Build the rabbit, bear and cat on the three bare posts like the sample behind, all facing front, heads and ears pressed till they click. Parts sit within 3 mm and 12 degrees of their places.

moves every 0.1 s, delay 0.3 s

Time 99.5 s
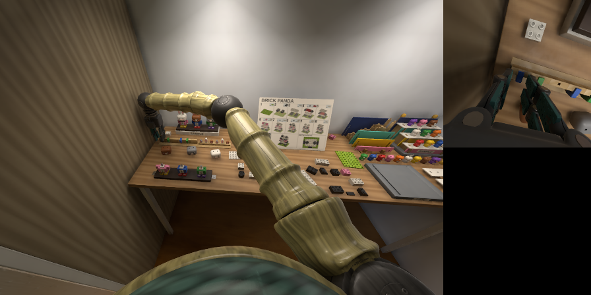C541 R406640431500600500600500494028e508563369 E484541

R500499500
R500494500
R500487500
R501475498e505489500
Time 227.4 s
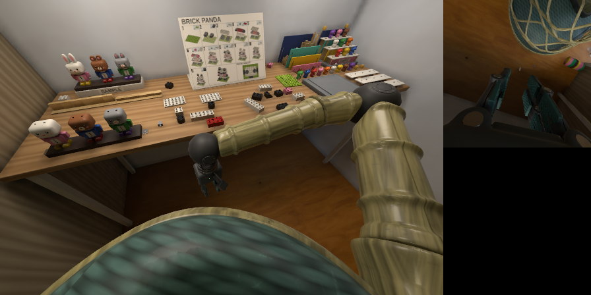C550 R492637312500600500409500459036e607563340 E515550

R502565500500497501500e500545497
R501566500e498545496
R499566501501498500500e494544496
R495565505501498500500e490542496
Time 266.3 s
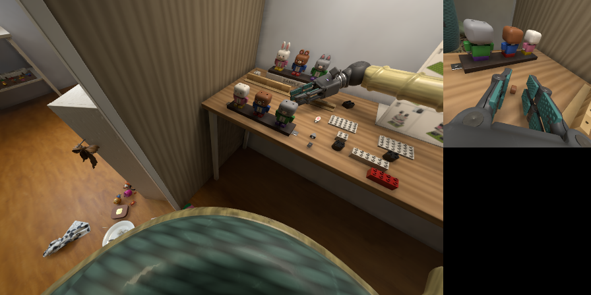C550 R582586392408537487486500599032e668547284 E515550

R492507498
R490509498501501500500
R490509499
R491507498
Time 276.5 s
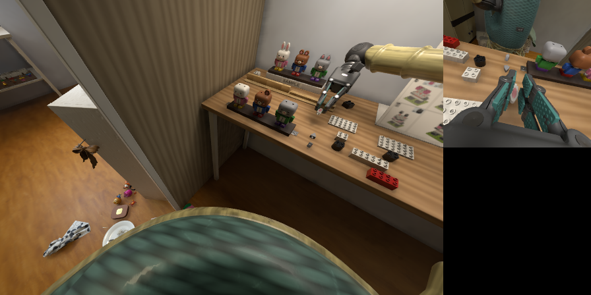C550 R599581370440551438428500569016e658529290 E515550

R444482512530499475500e464445492
R443483513530499475500e457443492
R442483513530499475500e448441493
R442483513529498474500e438441493
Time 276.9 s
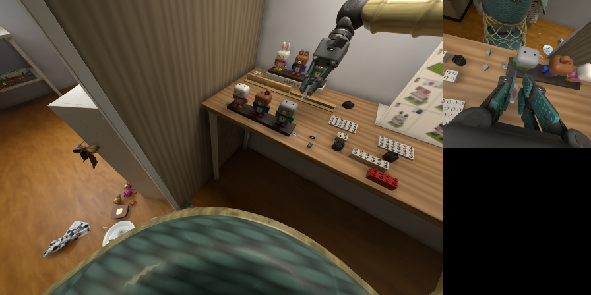C550 R576566375462585462426498568016e648508287 E515550

R443484512529498474500e428443492
R443486512528498475500e427454497
R444492512524499478500e433470507
R449500512518499484500e437480510
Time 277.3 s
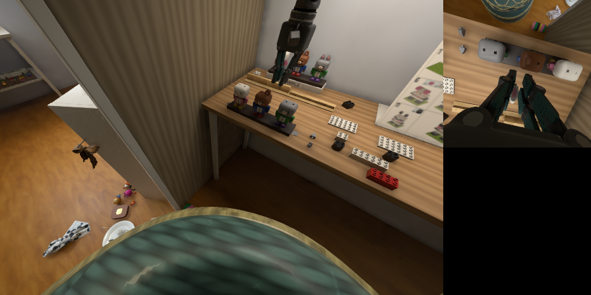C550 R551558380499600503424497564016e625483285 E515550

R465509508510499491500e456489509
R482512503
R496510501501500500500
hold
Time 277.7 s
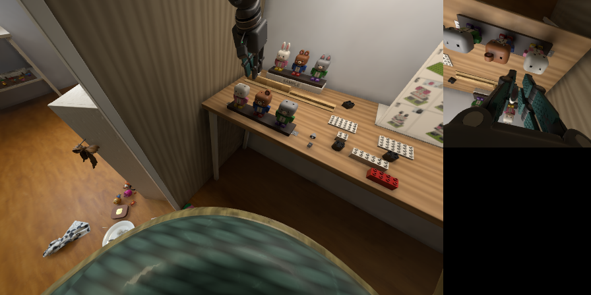C550 R527555385529589536422500562016e596468286 E515550

hold
hold
hold
hold
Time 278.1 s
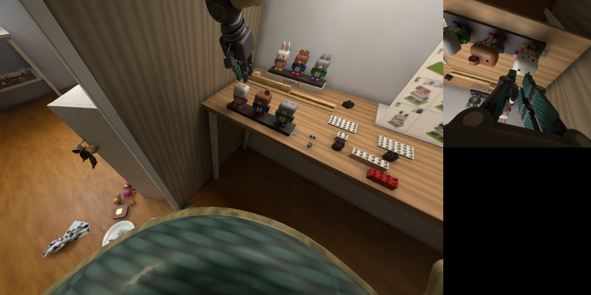C550 R522558386531586540422500562016e590467288 E515550

R501500500
R502500500
hold
hold
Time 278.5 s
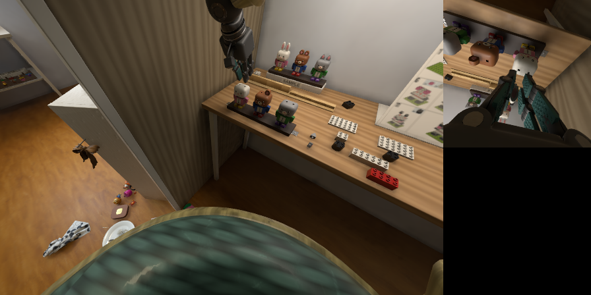C550 R522558386531586540422500562016e590468288 E515550

hold
R497505497
R495510494
R494514492500499499500
R494516492e497502505
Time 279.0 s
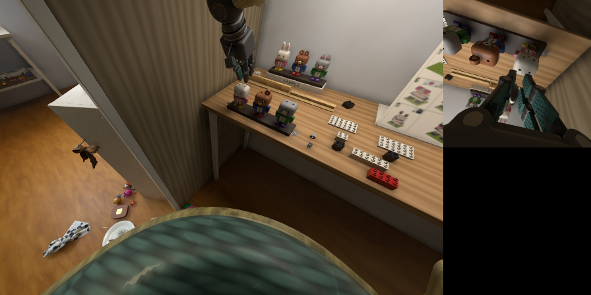C550 R523558386531586540422500562016e590468288 E515550

R496514496
R499512499
R500509500
R500511500
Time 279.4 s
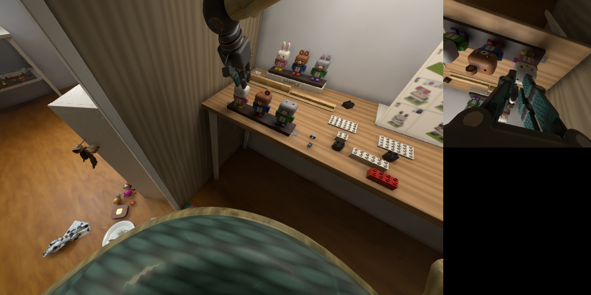C550 R521563383532586540421501562016e588467289 E515550

hold
R501507501
R501503501
R501500501
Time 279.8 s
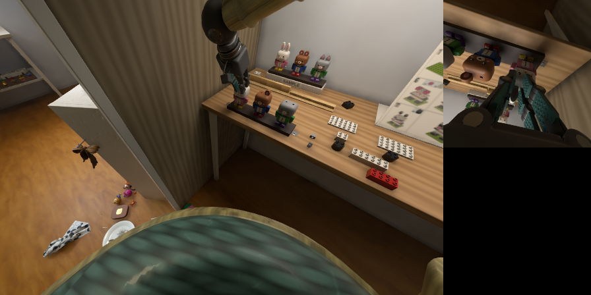C550 R520567383532585541421500561016e587468290 E515550

hold
R501500501
hold
hold
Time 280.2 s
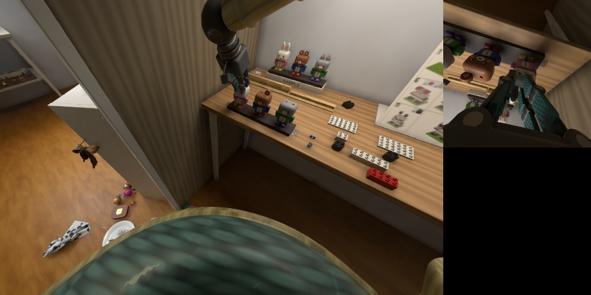C550 R520567382532585541421500561016e587468290 E515550

R500499501
R500499500499500500512
hold
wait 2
R500498500
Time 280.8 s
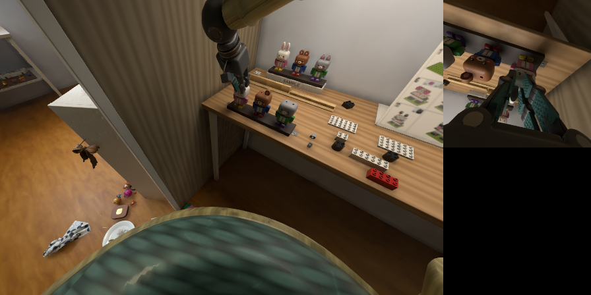C550 R520567382532586540421501561020e587468290 E515550

R499491500e504500498
R500482500e506499495
R506470497e511495487
R515463493498500502508
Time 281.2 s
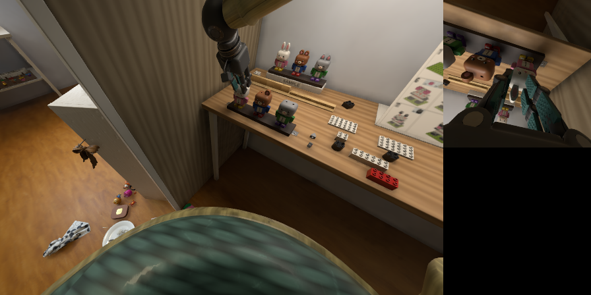C550 R520567382532586540421501561028e587468290 E515550

R532472487491500507500
R548488481483500513500e569522488
R555501478475500519500e582539496
R555506477470500523500e579548501
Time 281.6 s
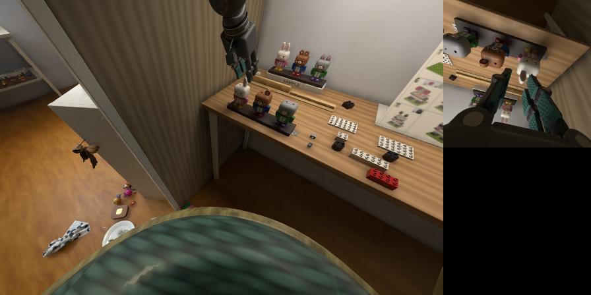C550 R525553380530588537421501561036e593466285 E515550

R553508477468500525500e572553503
R554508476467500526500e564555502
R556509476466500526500e555556501
R556509476466500525500e547555501
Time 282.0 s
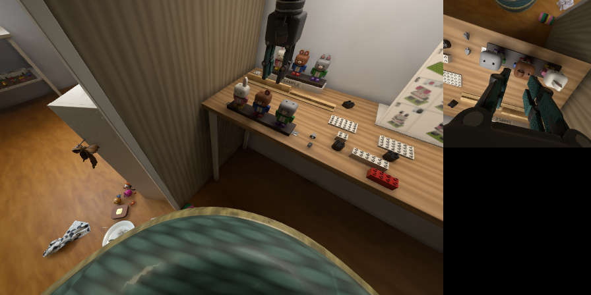C550 R548553371502600502421500561036e624480281 E515550

R553515477466500525500e541556503
R550522479465500526500e536557504
R544535482466500525500e529559508
R535544486468500524500e523559511
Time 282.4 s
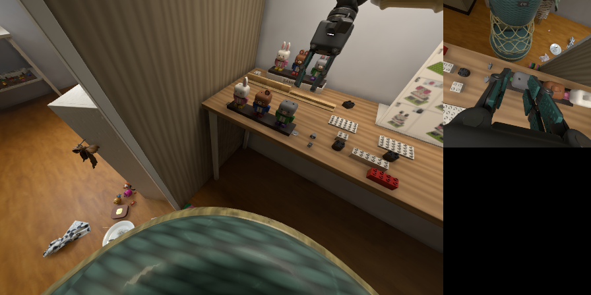C550 R572556361466583456421499561036e649503281 E515550

R523550490476499518500e515550512
R514551494485499511500e509539511
R506540497493500505500
R502526499497500501500
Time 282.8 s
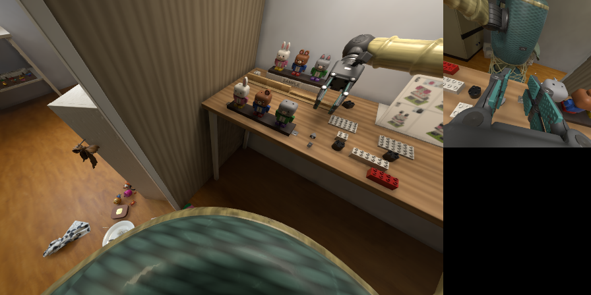C550 R589572354443539427421499562036e662527283 E515550

R499512499
R498504500
hold
hold
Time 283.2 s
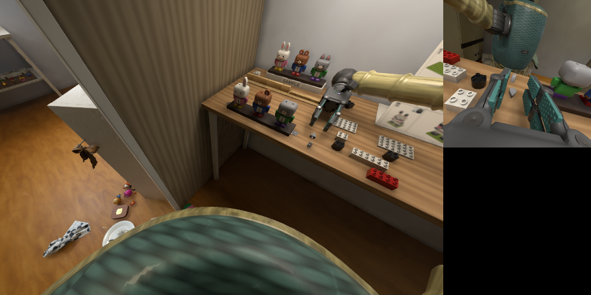C550 R592587352441527424421500561036e664539286 E515550

R497503497501500500494
R494506493
R494509491
R494509491
